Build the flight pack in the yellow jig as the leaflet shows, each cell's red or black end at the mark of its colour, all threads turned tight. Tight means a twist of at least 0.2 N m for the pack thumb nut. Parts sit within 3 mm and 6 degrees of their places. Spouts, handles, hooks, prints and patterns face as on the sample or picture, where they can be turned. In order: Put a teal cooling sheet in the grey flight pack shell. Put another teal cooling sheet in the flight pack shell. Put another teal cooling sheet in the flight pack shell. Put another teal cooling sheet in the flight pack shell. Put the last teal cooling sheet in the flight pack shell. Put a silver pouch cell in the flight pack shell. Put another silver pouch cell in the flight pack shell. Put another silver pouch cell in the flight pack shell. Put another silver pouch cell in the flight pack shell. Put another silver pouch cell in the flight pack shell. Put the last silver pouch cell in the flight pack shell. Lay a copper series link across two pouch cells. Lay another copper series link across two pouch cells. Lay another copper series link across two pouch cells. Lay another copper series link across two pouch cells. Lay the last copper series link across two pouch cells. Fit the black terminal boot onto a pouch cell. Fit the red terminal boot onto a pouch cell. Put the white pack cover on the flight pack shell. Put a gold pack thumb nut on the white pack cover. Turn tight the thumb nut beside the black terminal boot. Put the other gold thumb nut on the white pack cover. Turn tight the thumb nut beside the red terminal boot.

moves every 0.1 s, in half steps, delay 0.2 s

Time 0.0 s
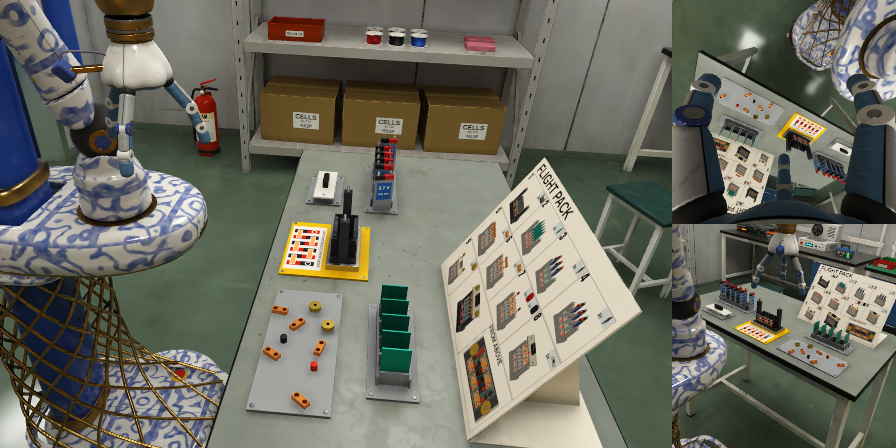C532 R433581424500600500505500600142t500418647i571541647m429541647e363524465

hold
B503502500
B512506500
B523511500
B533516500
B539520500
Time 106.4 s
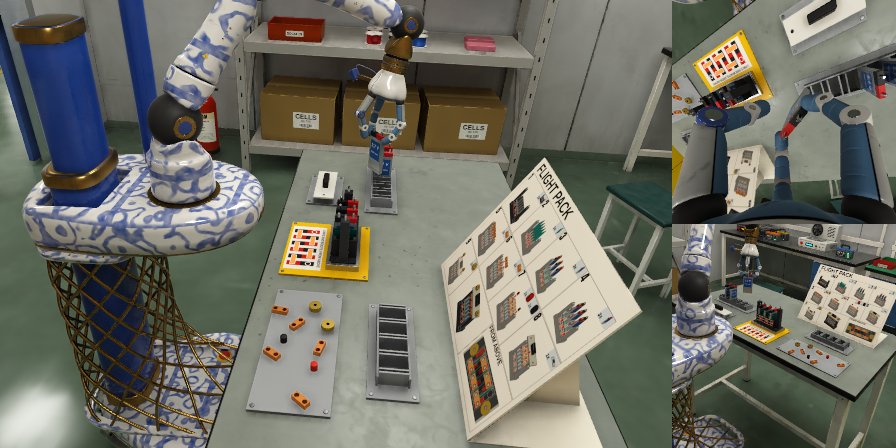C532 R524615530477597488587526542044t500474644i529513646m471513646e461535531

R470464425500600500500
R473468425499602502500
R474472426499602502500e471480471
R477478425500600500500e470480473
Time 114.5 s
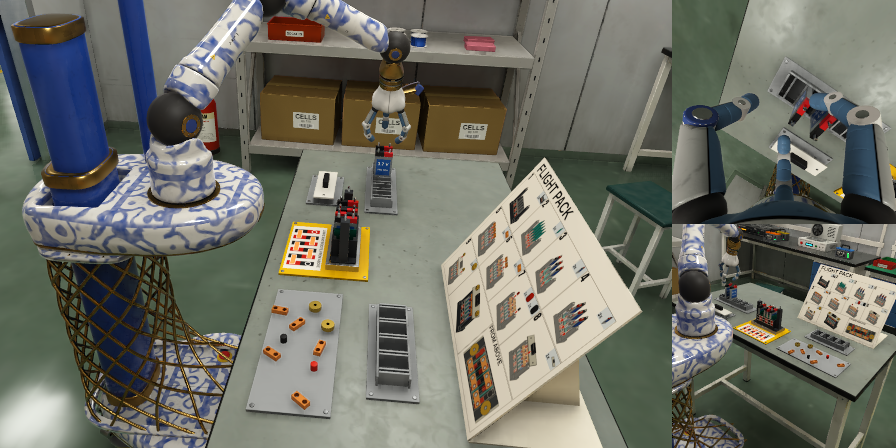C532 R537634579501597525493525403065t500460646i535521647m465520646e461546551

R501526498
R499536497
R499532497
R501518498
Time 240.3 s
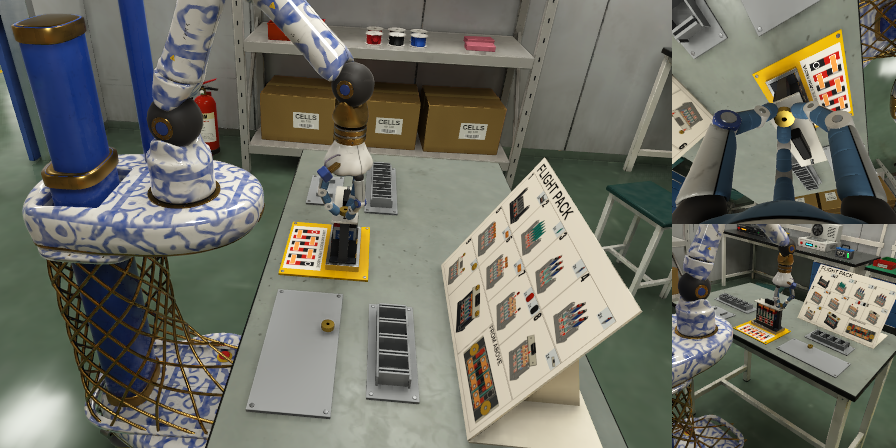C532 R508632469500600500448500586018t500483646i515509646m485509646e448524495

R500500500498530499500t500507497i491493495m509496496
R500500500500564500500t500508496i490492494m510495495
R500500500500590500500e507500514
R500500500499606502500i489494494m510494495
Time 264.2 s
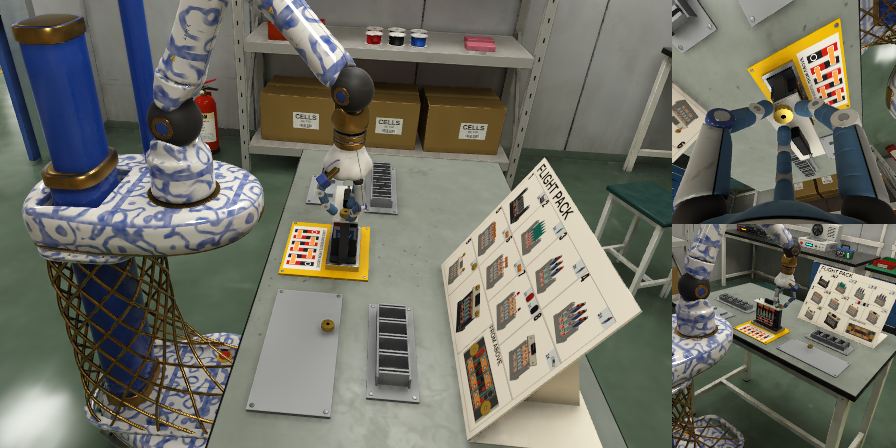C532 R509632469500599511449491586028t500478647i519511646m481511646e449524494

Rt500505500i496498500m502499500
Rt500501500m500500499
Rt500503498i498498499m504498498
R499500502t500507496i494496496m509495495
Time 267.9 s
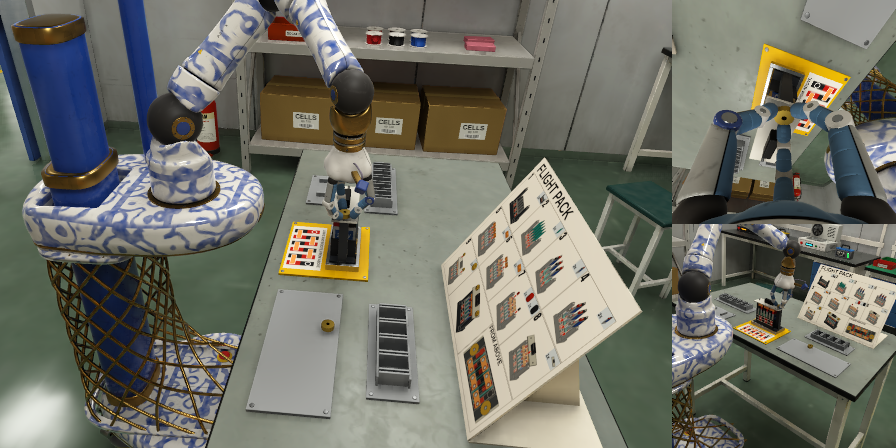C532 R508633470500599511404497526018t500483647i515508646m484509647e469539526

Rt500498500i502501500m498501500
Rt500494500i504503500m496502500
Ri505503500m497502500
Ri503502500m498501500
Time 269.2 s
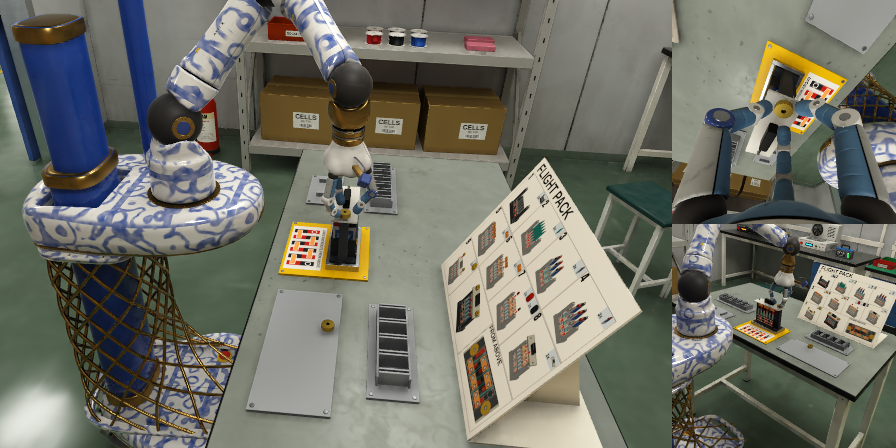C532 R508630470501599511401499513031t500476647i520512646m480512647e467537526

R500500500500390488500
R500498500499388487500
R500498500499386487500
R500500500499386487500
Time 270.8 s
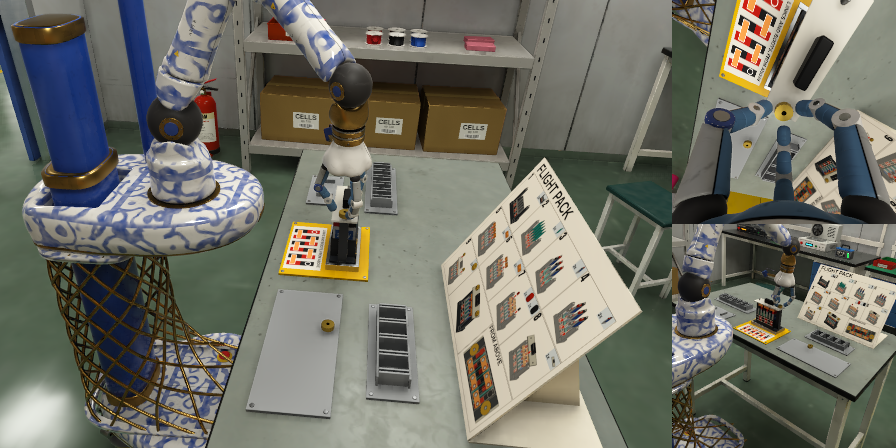C532 R508630469501599510600499498031t500476647i520512646m480512647e452525503

R500500500499386487500
R500500500499388487500
R500500500498388489500
R500498500499386487500
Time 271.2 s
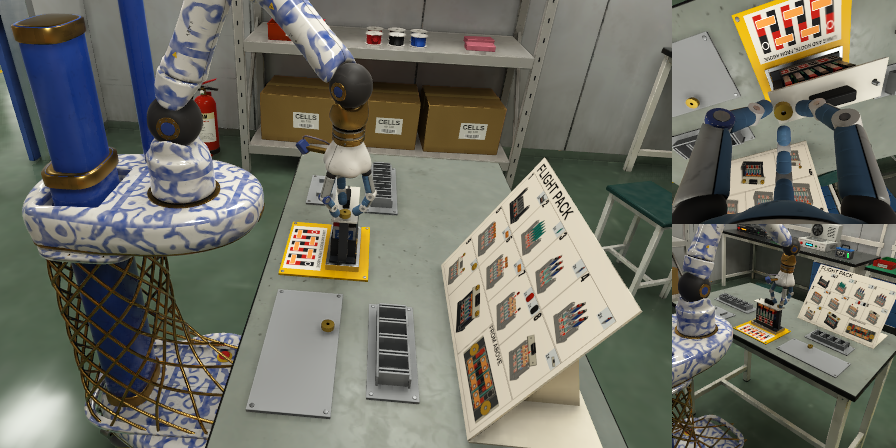C532 R508630469501599510576493565031t500476647i520512646m480512647e450524500

R500498500500386488500
R500500500499388490500
R500500500499404490500
R500500500499422490500
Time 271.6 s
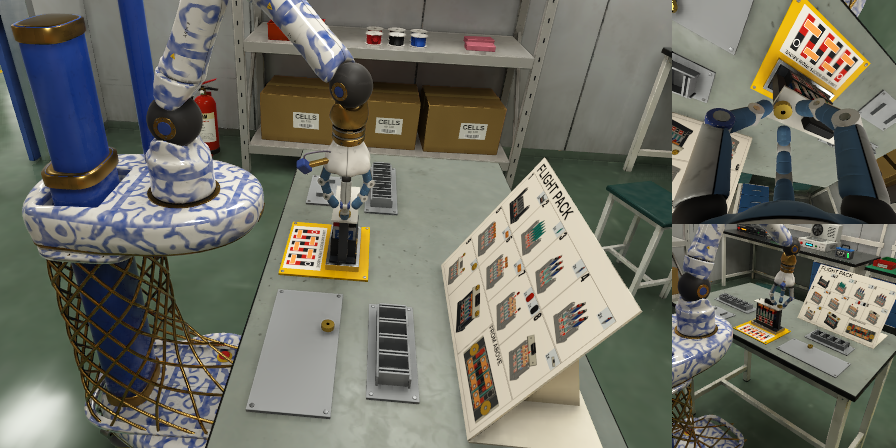C532 R508630469500599510493490599031t500476647i520512646m480512647e449524497

R498510499499454494500e504502501
R500518500t500504500i498499501m503499500
R502514501500498500500t500506500i493496501m505497500
Rt500506500i496498500
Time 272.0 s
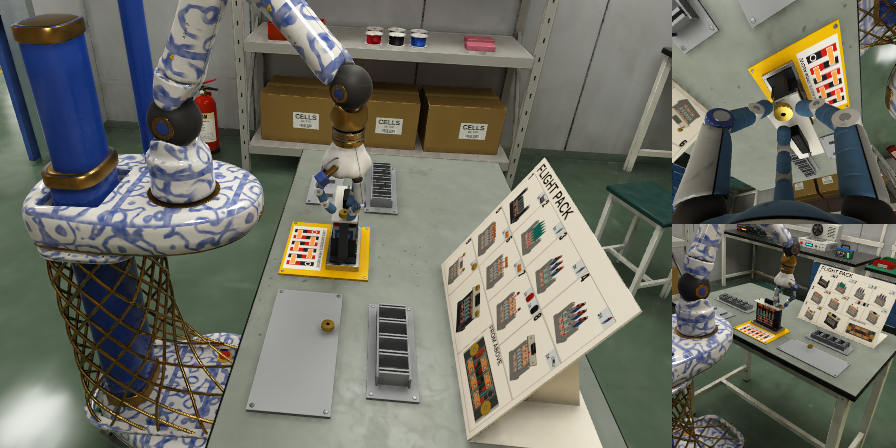C532 R508631469500600510449492585031t500476647i520512646m480512647e449524495

Rt500506500i495497500m505497500
Rt500502499i497498499m502499499
Rt500505497i493496497m506497497
Rt500508495i489494494m510494494
Rt500509496i488493494m512493494
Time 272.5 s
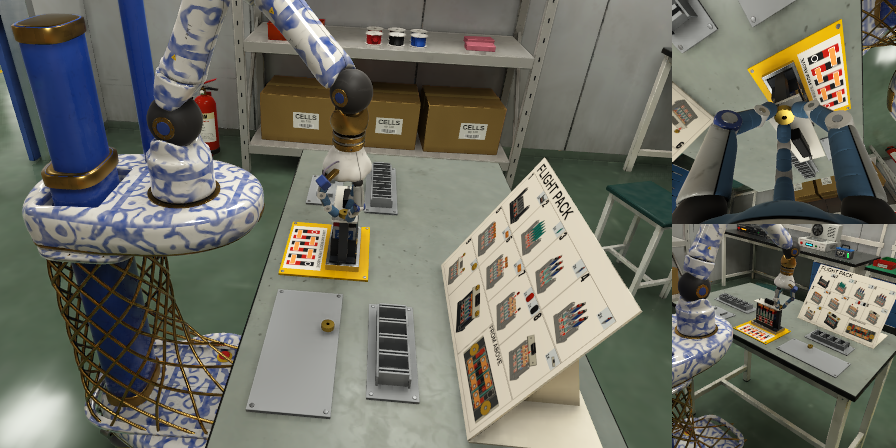C532 R508633469500599510449492585020t500482647i516509647m484509647e450524495

R500500500500504500500t500506497i492495496m508496496
R500500500501530503500
R500500500500560507500
R500500500501586510500i491496496m507495496
R500500500501604510500t500507497i490496495m508493495
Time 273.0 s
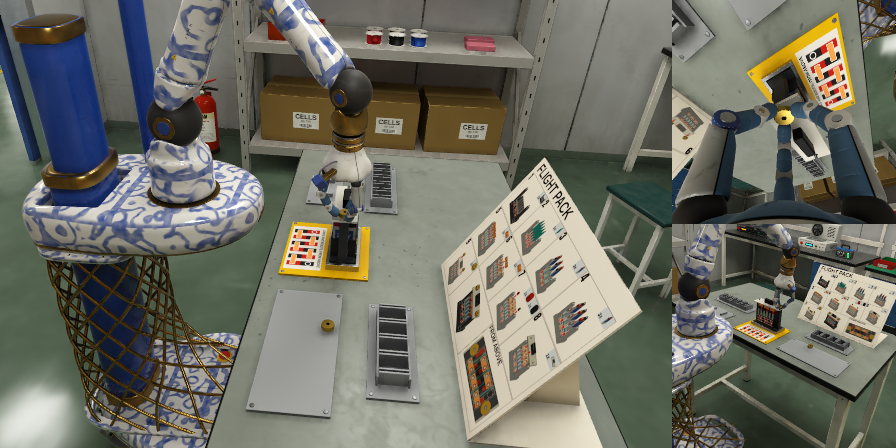C532 R508633469501599510462491592019t500483646i515508647m485510646e450524496

R498500499501612510500t500508497i488496494m508493495
R498500499501614513500m509492495
R500500500501614513500
R500498500501614513500i488495494e510504518
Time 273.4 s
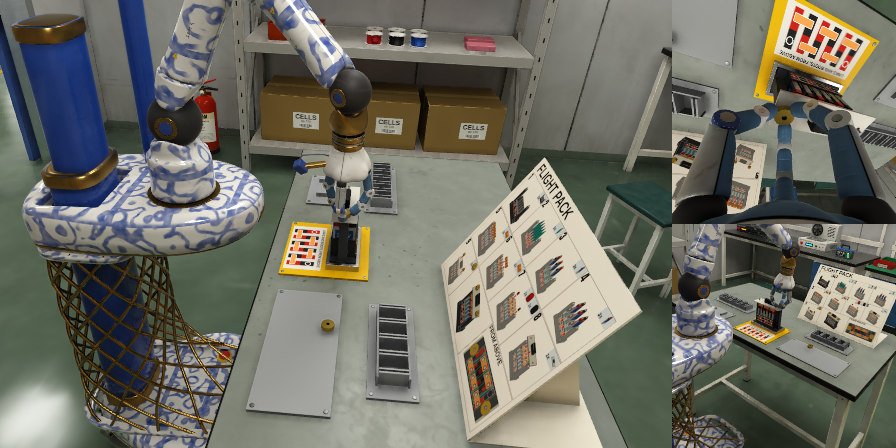C532 R508633469501600510535490593018t500483646i515508647m485510646e451524498

R500498500501614513500
R500500500501614513500
R500500500502614511500
R500500500502614511500
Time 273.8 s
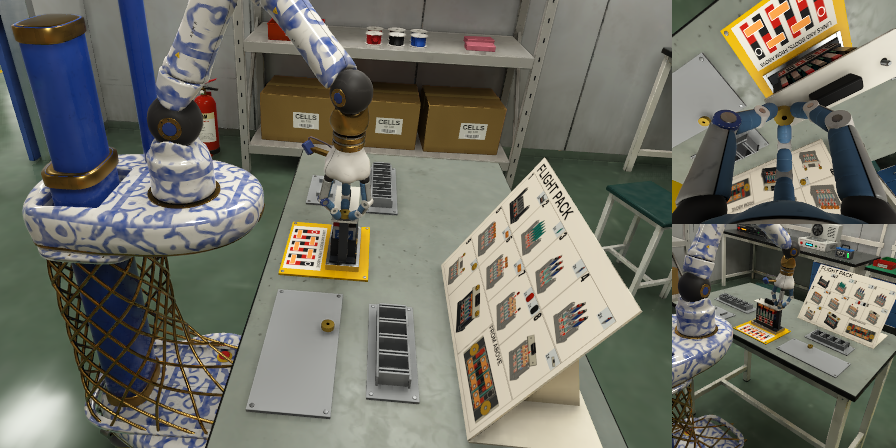C532 R508633469500599510593496537018t500483646i515508647m486509646e453525501

R500498500501612513500
R500498500501614513500m507493496e512506525
R500500500500614512500
R500500500500614512500
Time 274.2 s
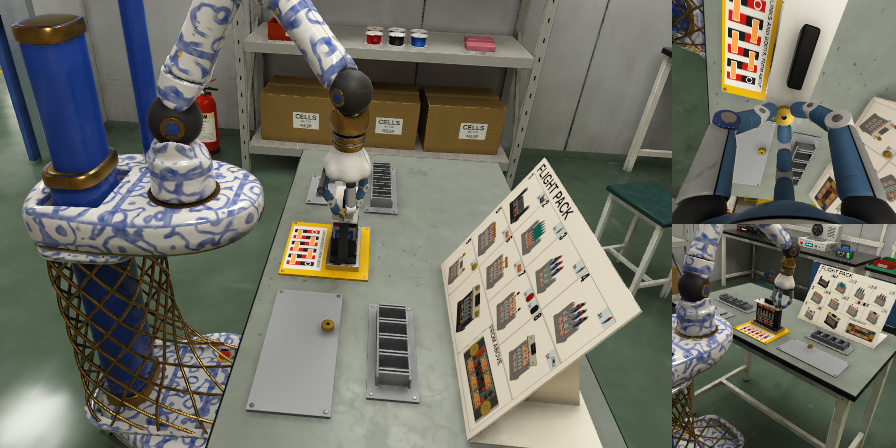C532 R508633469500599510590504457018t500483647i515508647m486509645e454526504

R498498499502612511500
R500498500502612511500
R500498500501614513500e520512532
R500498500501614513500
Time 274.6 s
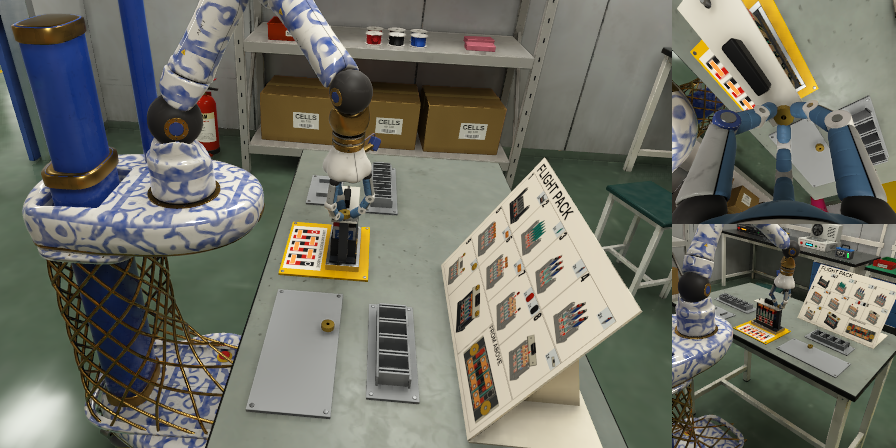C532 R508633469501599511529510405018t500482647i515508646m485508645e457527509

R500500500501614513500
R498500499501614510500
R497498501500612512500e523522539
R500498500501614513500
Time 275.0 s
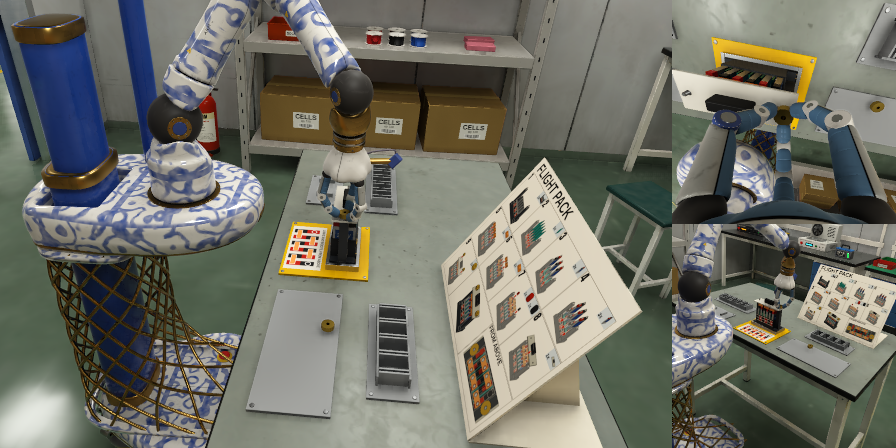C532 R508633470500599511449509414018t500482647i515508646m485508646e461530515

R500500500501614513500t500510495i489497495
R500500500502614511500
R500500500501612510500e530536539
R500500500501610513500
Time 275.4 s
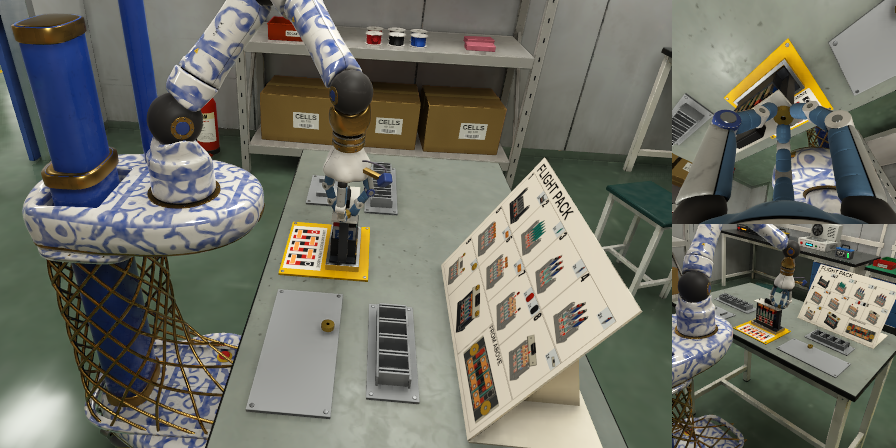C532 R508633470501599511402503480018t500483647i514508646m484508646e467535523

R499498502501598510500
R498498499502578508500
R497498501501546506500t500507497i491496496m508493496
R500500500t500505498i493497497m506494497
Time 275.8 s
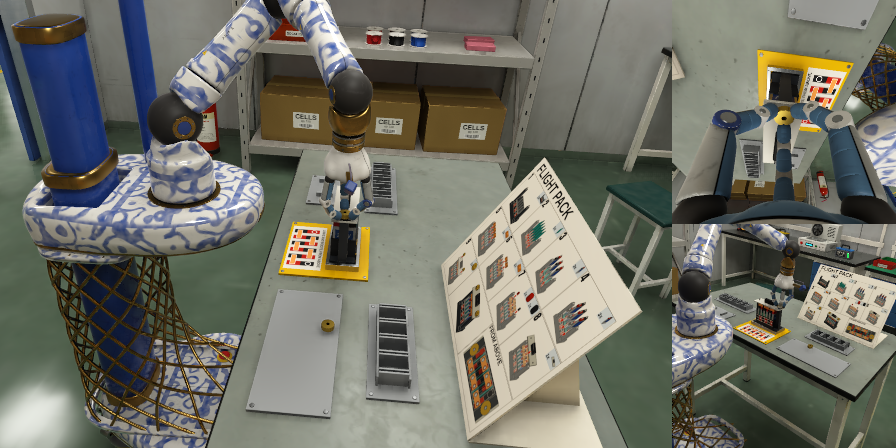C532 R508633470501599511414496551018t500483646i514509646m484509646e472543530

Rt500506498i492497497
Rt500507497i490497496m507493496
R500500500500502500500t500509496i489497495m509492495
R500500500499514502500
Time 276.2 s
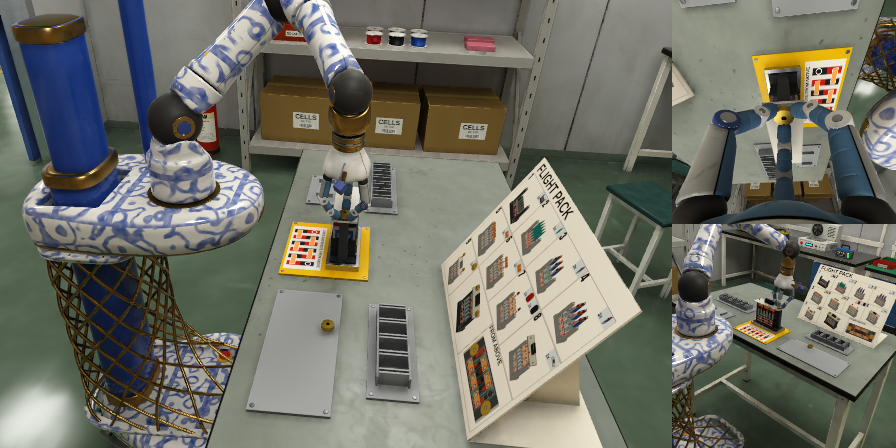C532 R508633470501599511422494562018t500483646i515508646m485509646e474545532

R500500500501524503500i488497495m509491495
R500498500501524503500
R498498499502518501500
R500500500500510500500
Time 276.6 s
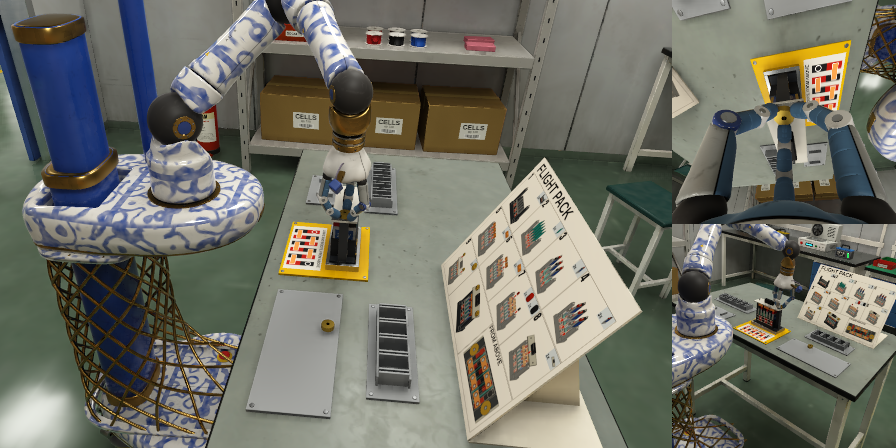C532 R508633470501599511429493570018t500483646i515508646m485509646e474546532

hold
hold
R498500499501516503500
R498498499501530503500
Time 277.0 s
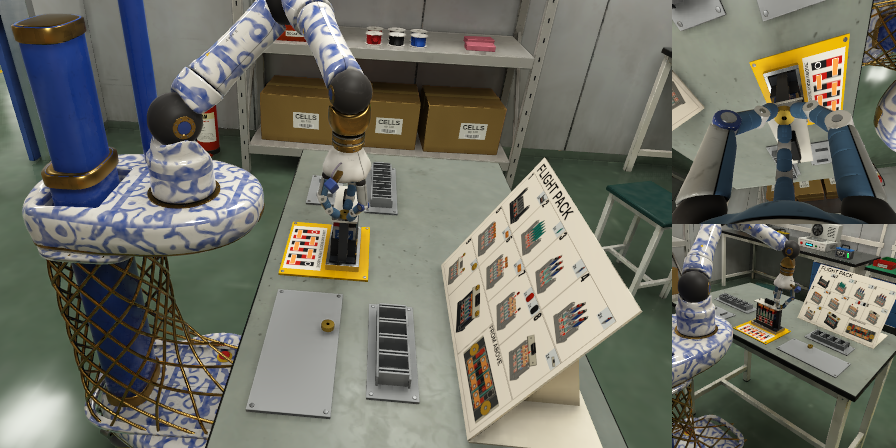C532 R508633470501599511434493575018t500484646i515508646m485509646e475546533

R500500500501528503500
R500500500501518503500
R500498500501510503500i488498495m508490494
hold
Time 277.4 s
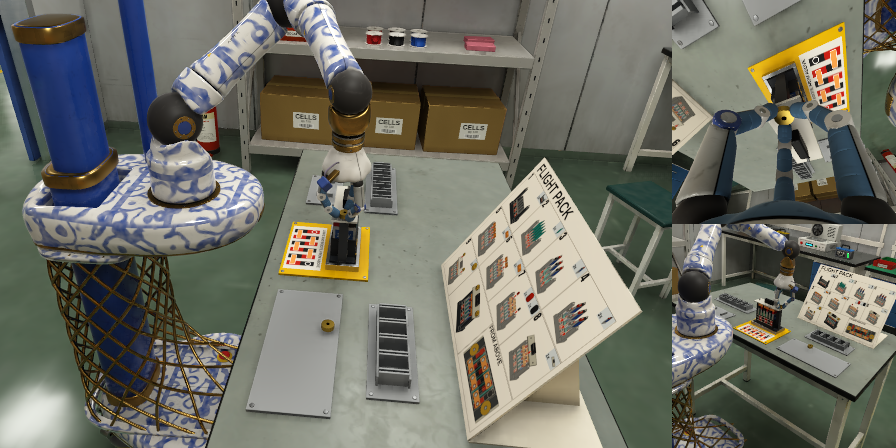C532 R508633470501599511447492584018t500484646i515508646m485510646e476548534

hold
Rt500506497i491498496m506493496
Rt500502499i497500499m502497499
Rt500499500i501500500m499500500
Rt500499500i501501500m499500500
Rt500498500i501501500m498501500
Rt500498500i502502500m498501500
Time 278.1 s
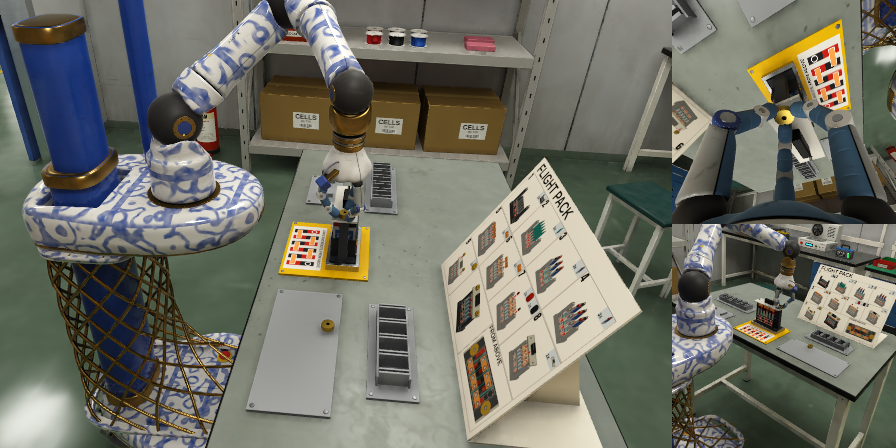C532 R508633470500599511449491586020t500483646i516508646m485510647e476548534

Rt500496500i503502500m496502500
Ri503502500m497501500
Rt500497500i502502500
hold
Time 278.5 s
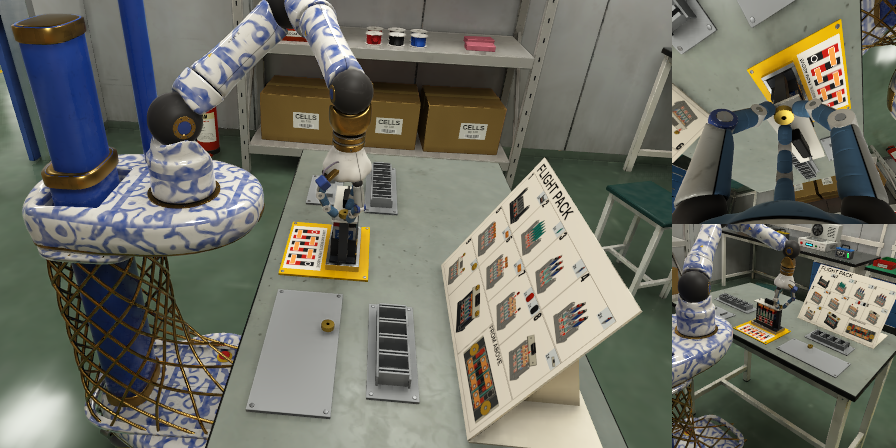C532 R508633470500599511449491586026t500479646i519509646m482512647e476548534

Rm499500500
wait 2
R499490502e499502504
R499482502501496498500
R500484500501474496500
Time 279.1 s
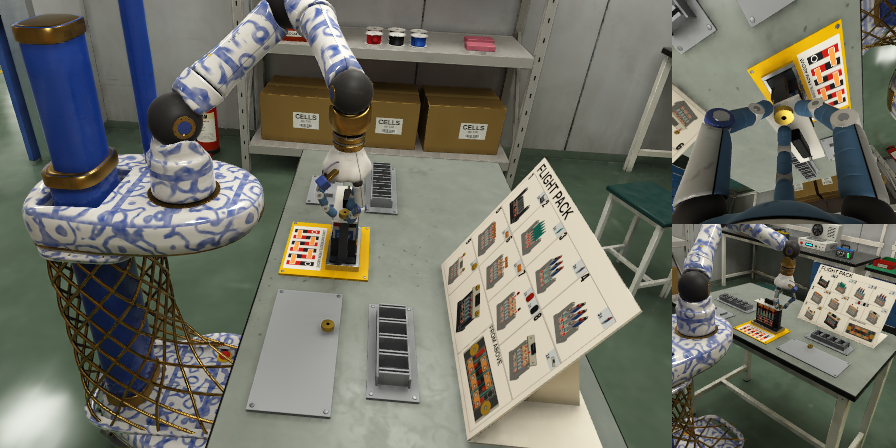C532 R508632470500599511449491586030t500477646i520511646m480512647e476548534

R500494500499448494500
R500498500498424492500
R500500500499410490500
R500500500499402490500
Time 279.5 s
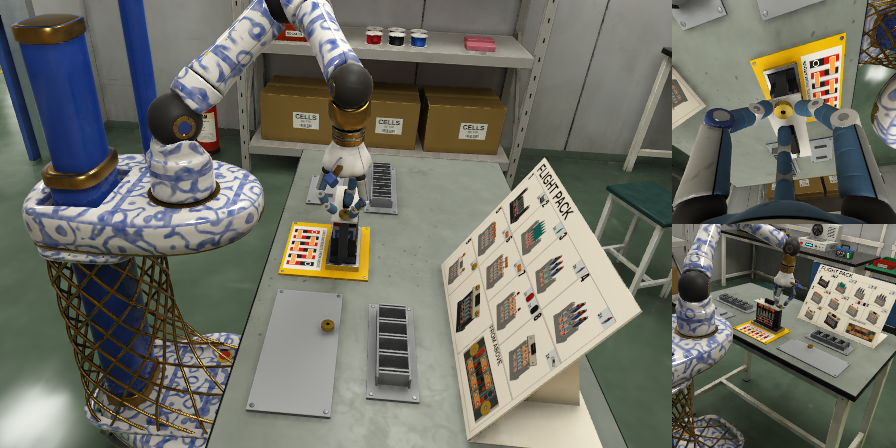C532 R508630470501599511429493570030t500477646i520511646m480512647e474546533

R500500500499400490500
R500498500498400489500
R500498500498400489500e475472472
R500498500499402490500
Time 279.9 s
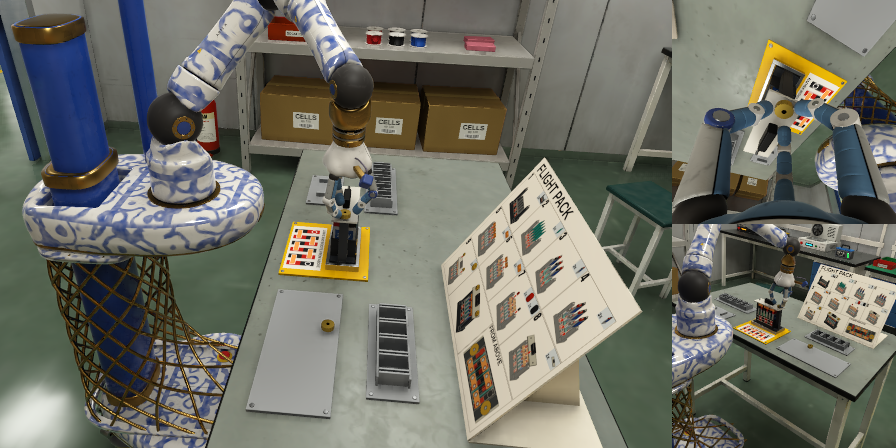C532 R508630470500599511400500507030t500477646i520511646m480512647e469538527

R500500500499404490500
R501500498499414490500
R500500500498432492500
R501510503488460497500
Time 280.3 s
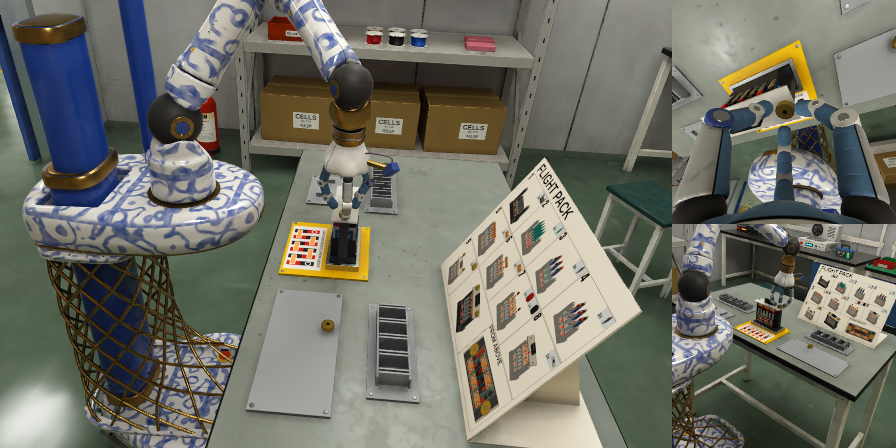C532 R508630470500599511420507441030t500477646i520511646m480512647e463533521

R499520504480486501500t500502500i498499500m502498500
R499516504484498502500t500508500i493496500m507495500
Rt500512500i490495500m510494500
Rt500505498i493496497m507496497
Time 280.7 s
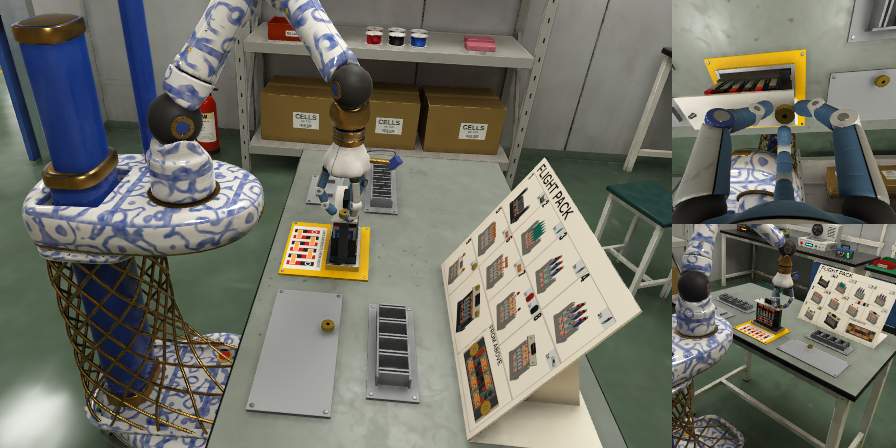C532 R508633470500600502437501422028t500478646i519511646m480512647e461531521

Rt500510494i484491491m515492491
Rt500518488i475486482m523487482
R500500500500502500500t500514492i480490487m518490488
R500498500498506499500t500512493i482491489m516491490
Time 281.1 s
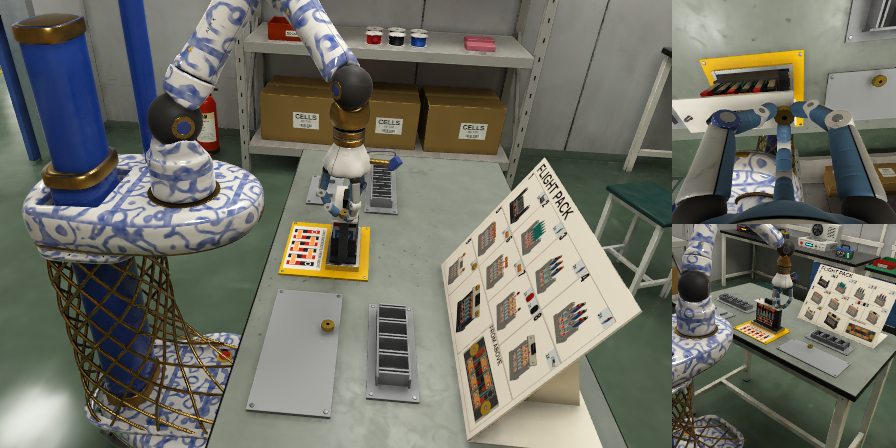C532 R508633470500600501437500422018t500483646i516508646m486508646e461531522

R500498500500510500500t500514493i479490487m518490489
R500498500500514500500t500516491i476489485m520488486
R500498500500516500500t500518490i474488482m523487484
R500498500500518500500t500516491i476490485m520488486
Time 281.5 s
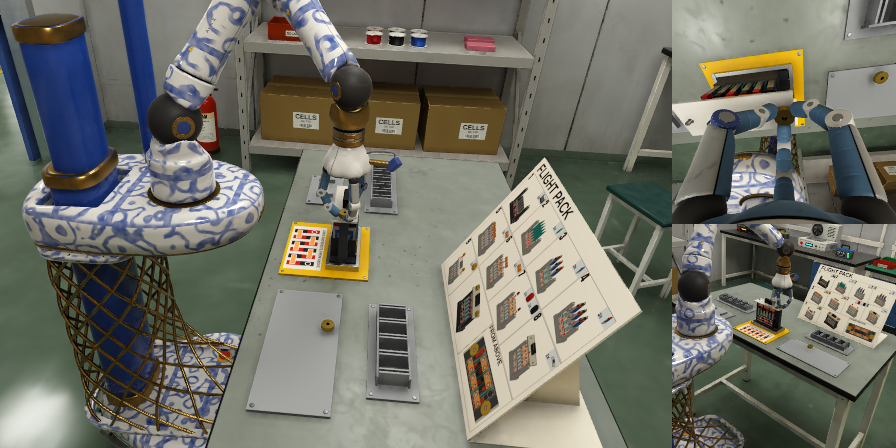C532 R508633470500600500433500425017t500483645i516507646m486508645e461531522

R498498499500518500500t500512494i481493489m515491491
R498498499500516500500i481494490
R500498500500514500500
R500498500i480494489
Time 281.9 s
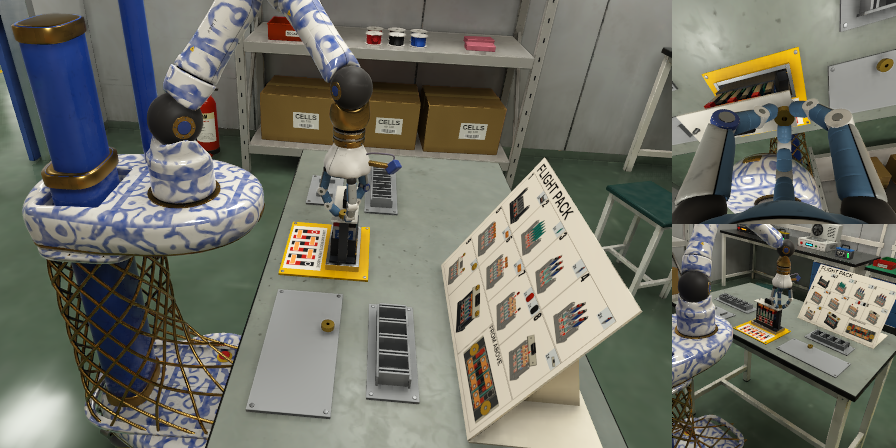C532 R508633470500600500424500434017t500483645i516506646m486509645e462532524

Rm514489491
Ri479494488m515488489
Rt500515492i476492486m518486487
Rt500517491i474491484m520485486
Rt500518490i473490482m521484484
R500496500
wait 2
R498496499500506500500e502504508
R498496499500512500500
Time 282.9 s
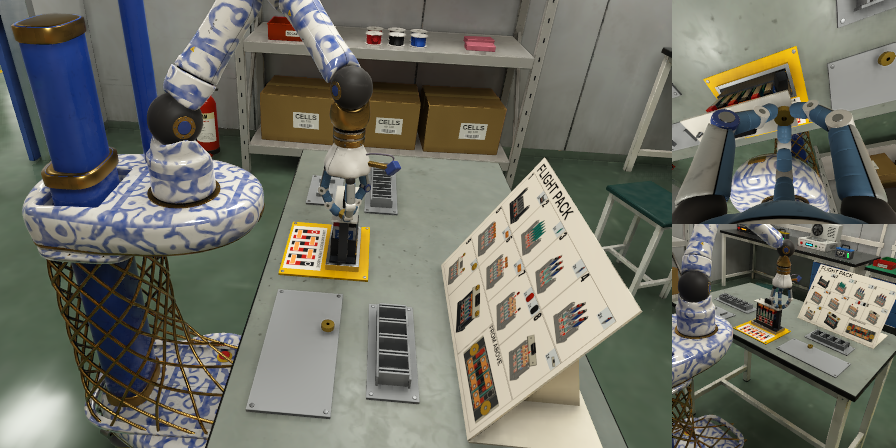C532 R508633470500600500422500438017t500484645i515507645m486509645e462533524

R500496500500516500500
R499496502500514500500
R499496502500508500500
hold
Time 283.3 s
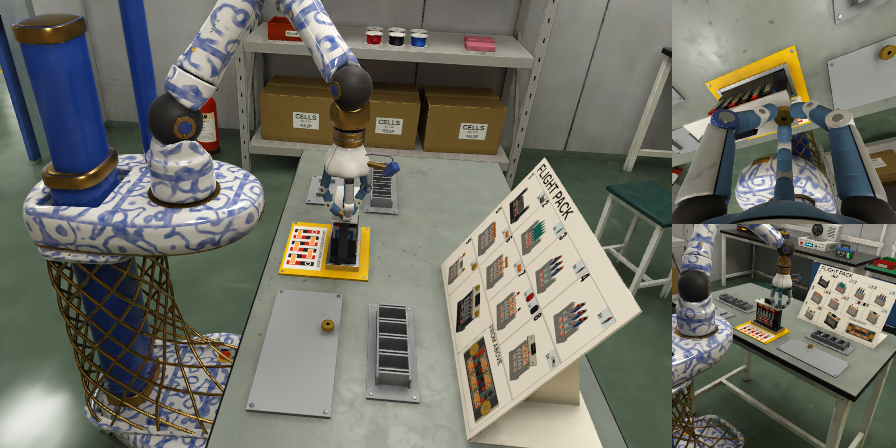C532 R508633470500600500418500443016t500484645i515507645m486509645e463534526

R498496499i474491483m520482484
hold
hold
hold
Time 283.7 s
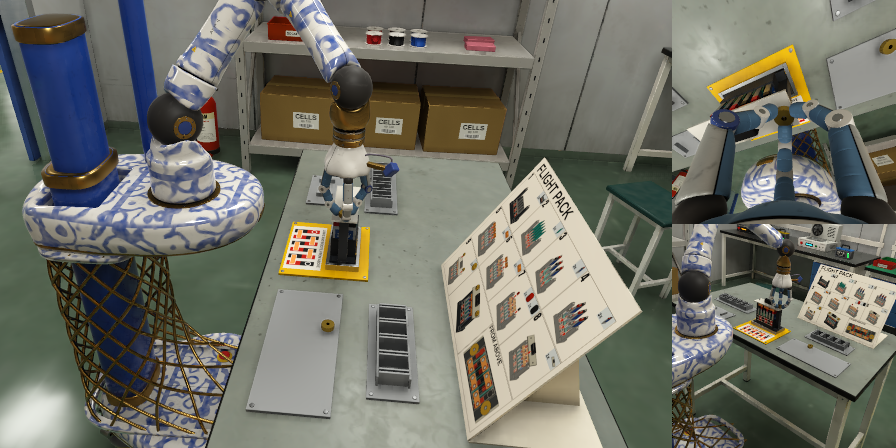C532 R508633470500600500416500446016t500484645i515507645m487509645e463534526

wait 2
R498494499500502500500
hold
Rm519482485
hold
R498496499500504500500
R500496500500510500500
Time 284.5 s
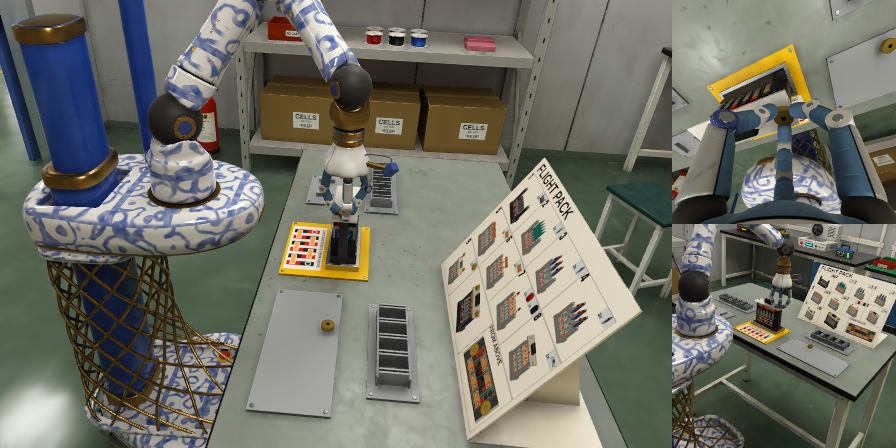C532 R508633470500600500416500446016t500483645i515507645m486508645e463534526

R500496500500514500500
R498496499500514500500
R498496499500512500500
hold
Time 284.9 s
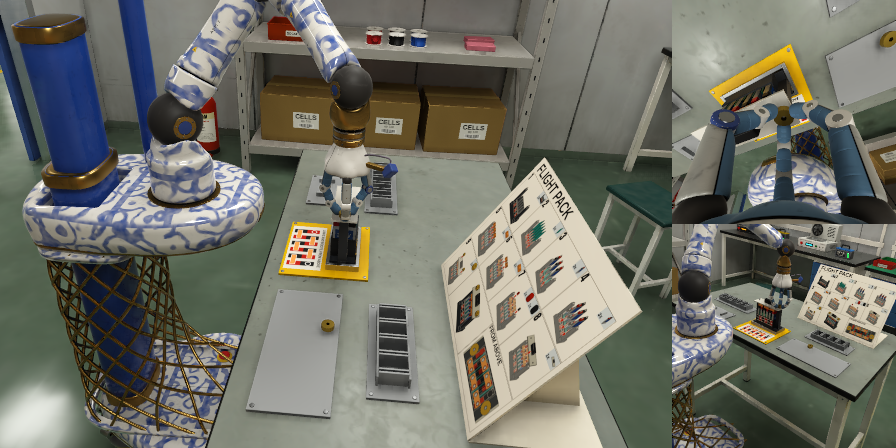C532 R508633470500600500412500452016t500483645i515507645m486508645e463534527

hold
Ri474492484m519482485
hold
R500496500500504500500
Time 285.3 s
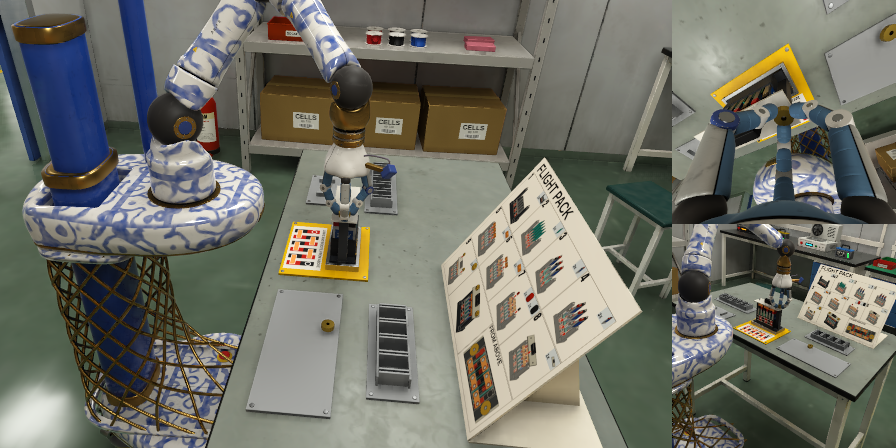C532 R508633470500600500411500455016t500483645i515507645m486508645e464535527

R500496500500512500500
R498496499500518500500
R498496499500520500500
R498496499500516500500
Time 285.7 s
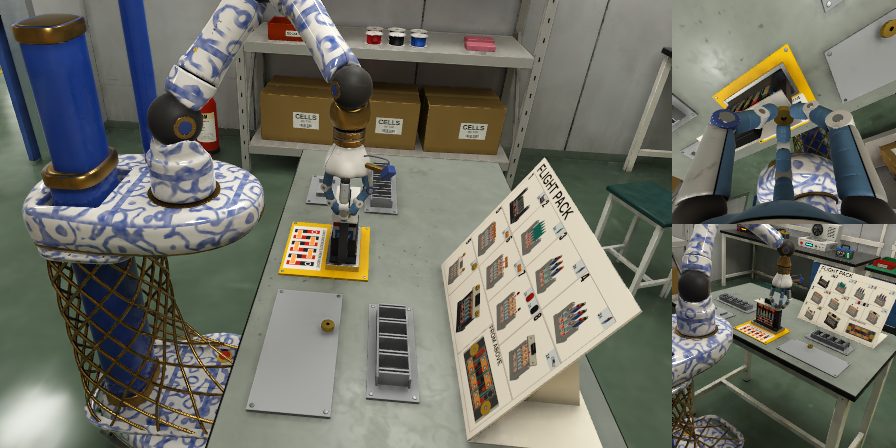C532 R508633470500600500409500458016t500484645i514508645m486507645e464535527

hold
R497496501500504500500
hold
R500496500
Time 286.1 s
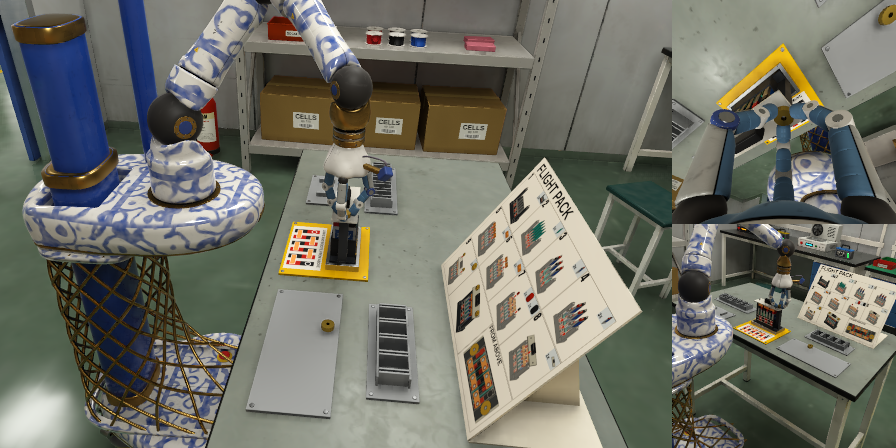C532 R508633470500600500405500468016t500483645i514508645m486507645e465536528

hold
R500496500500504500500
R498496499500508500500
R498496499500512500500
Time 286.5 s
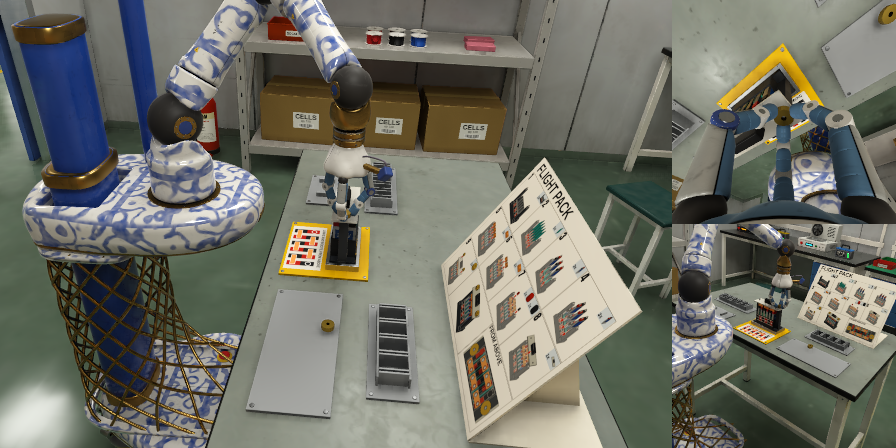C532 R508633470500600500405500468016t500484645i514508645m486507645e465536528

R498496499500514500500
R500496500500512500500
Ri475490484
hold
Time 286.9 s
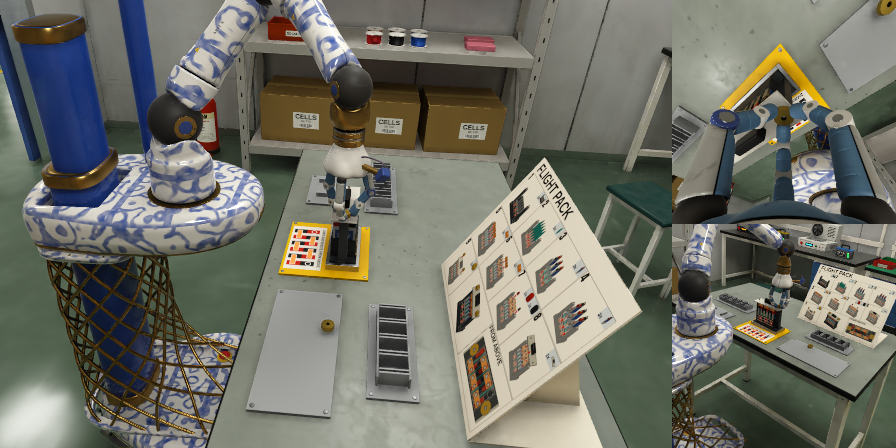C532 R508633470500600501403500476016t500483645i514508645m486508645e465536529

hold
R498496499500508500500
R498496499500512500500
R498496499500514500500
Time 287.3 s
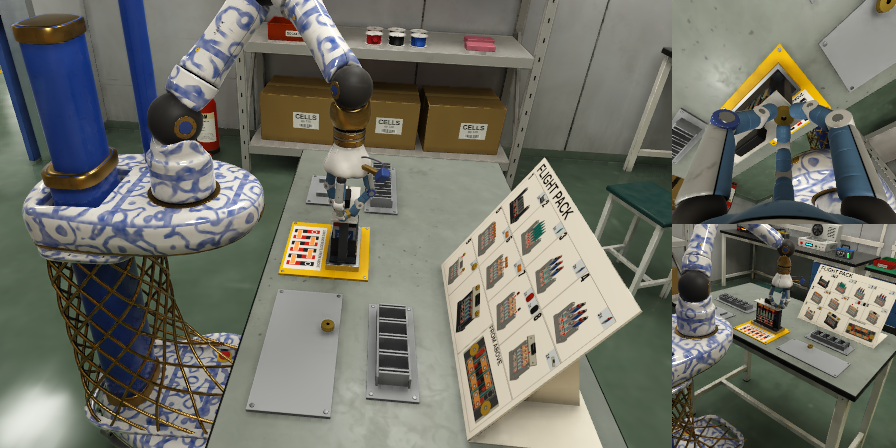C532 R508633470500600501403500477016t500483645i515507645m486507645e465537529

R498496499500514500500
hold
hold
Rt500514492i481492489m516488489
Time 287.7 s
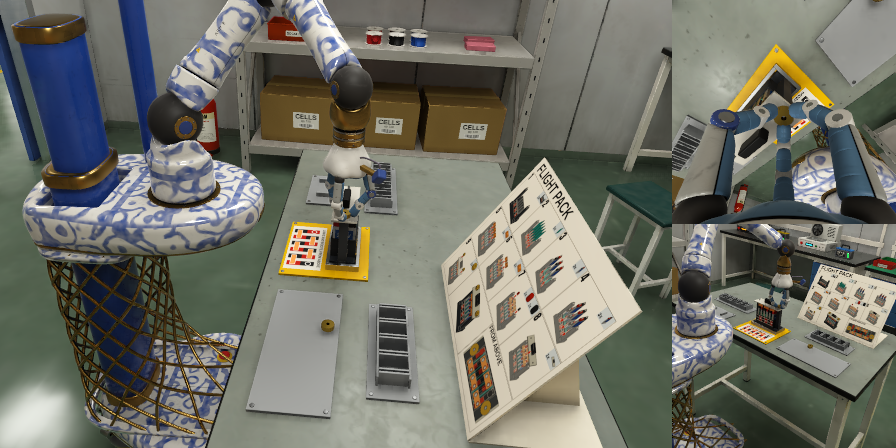C532 R508633470500600501401500486016t500483645i515506645m486508645e466537530

Rt500505498i493498497m505495497
Rt500499500i500501500m499500500
R500496500500502500500t500499500i501501500
Rt500499500i501502500m498500500
Rt500499500i501502500m498500500
Rt500498500i502502500m497501500
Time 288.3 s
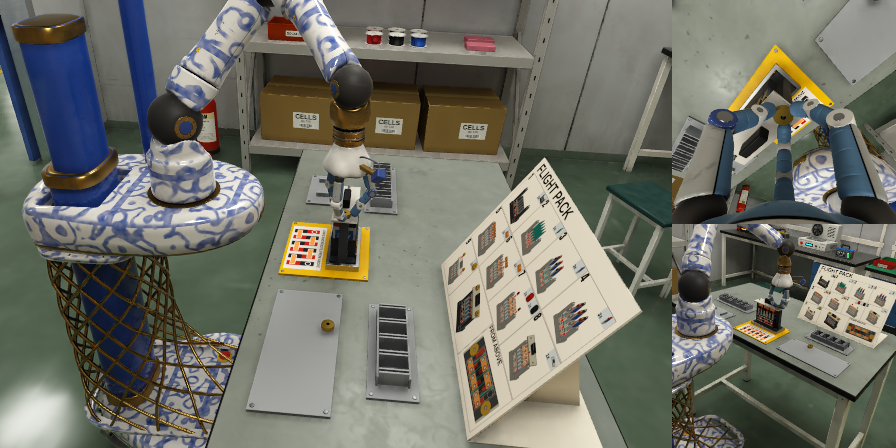C532 R508633470500600501401500487020t500481646i517507646m485509646e466537530

Rt500498499
hold
Rt500498500i502502500m498502500
Rt500498501i502502501m498502501
Ri502503501m498502501
Rt500498501
Rm499501500
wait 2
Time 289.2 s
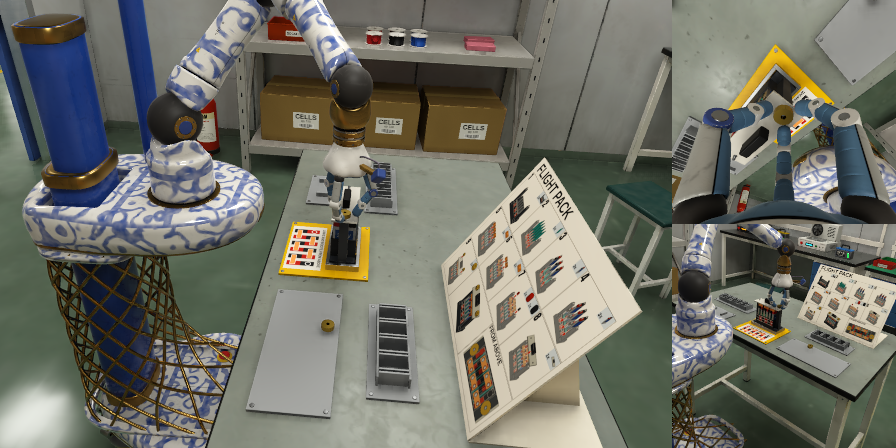C532 R508633470500600501401500487032t500476646i521512646m479512646e466537530

hold
R500500500
R500502500
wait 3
R500482500
R499466497500496500500
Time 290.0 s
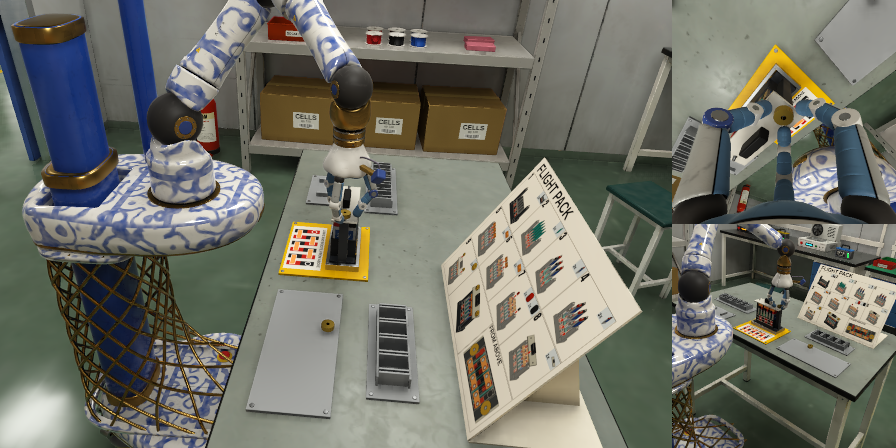C532 R508633470500600501401500487032t500476646i521512646m479512646e466538530

R497462479498476499500
R495472453500450500500
R492498432500426500500
R490522420500414500500
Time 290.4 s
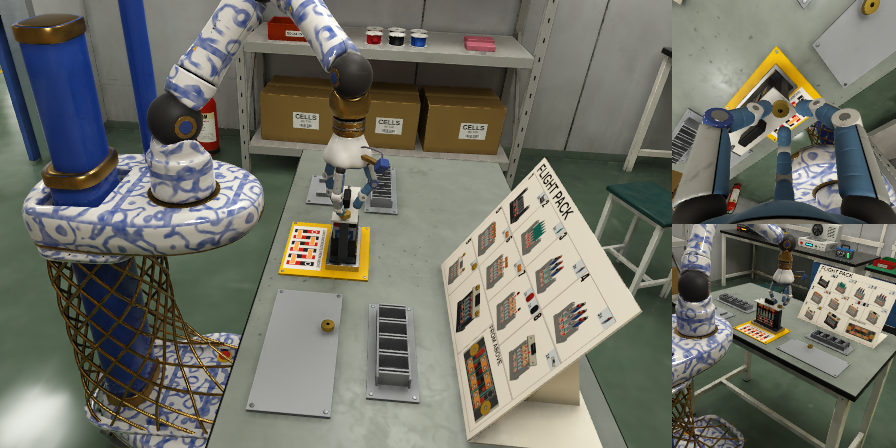C532 R508627467500600500403500476032t500476646i521512646m479512646e464535529

R488538416500408500500e526504424
R488546416500406500500e530512424
R488552416498406499500
R488554416498406499500
